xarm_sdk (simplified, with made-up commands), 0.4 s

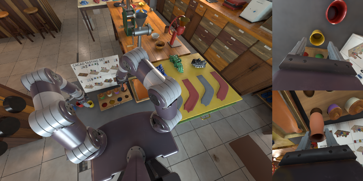R 494 -40 149, 33 0 -94, 1 100 0, 49. L 429 303 87, 1 -1 -100, 100 8 1, 73. Base. Camera 6 -18 845, 47 -15 -87, -30 -96 0
right.set_servo_cartesian([494.0, -40.4, 148.7, 179.8, 19.4, 179.6])
right.set_gripper_position(447)
left.set_servo_cartesian([429.0, 303.3, 87.0, 179.7, 0.3, 94.7])
left.set_gripper_position(661)
base.move(0.0, 0.0, 0.0)

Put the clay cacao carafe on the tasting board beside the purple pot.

right.set_servo_cartesian([492.6, -39.4, 147.1, 179.8, 19.4, 179.7])
right.set_gripper_position(405)
left.set_servo_cartesian([429.1, 303.2, 87.2, 179.7, 0.3, 94.6])
